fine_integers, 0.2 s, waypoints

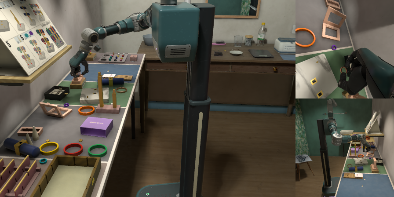R 463 -307 132, -9 -19 -98, 87 47 -17, 7, tips 19 31 106, 18 62 108, 6 43 69, -10 41 61, -22 40 55. Base. Camera 304 1243 707, -12 -90 -42, -99 13 0
46323,-30717,13164,15717,26759,-3358,726,1858,3070,10626,1776,6244,10785,635,4348,6854,-1032,4078,6062,-2161,4031,5518,0,0,0

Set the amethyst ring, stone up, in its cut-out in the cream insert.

46644,-30897,13180,17725,25107,-3239,501,1847,3219,10481,1796,6022,10741,630,4352,6947,-1050,4094,6024,-2122,4029,5524,-11,-66,-3
